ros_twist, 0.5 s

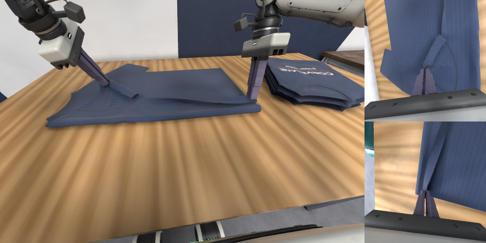R 474 -301 41, -34 1 -94, 94 -1 -34, 5. L 595 208 70, 37 -16 -92, -93 -1 -37, 5. Base. Head -8 45. Camera 150 -11 274, 70 -10 -71, -14 -99 0

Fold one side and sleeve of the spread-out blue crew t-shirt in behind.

right_twist: {linear: {x: 0.006, y: -0.001, z: -0.018}, angular: {x: 0.00, y: 0.08, z: 0.00}}
right_gripper: {position: 0.006}
left_twist: {linear: {x: 0.019, y: -0.001, z: -0.065}, angular: {x: 0.00, y: 0.00, z: 0.00}}
left_gripper: {position: 0.006}
cmd_vel: {linear: {x: 0.000, y: 0.000}, angular: {z: 0.000}}
head: {pan: 0.00, tilt: 0.00}
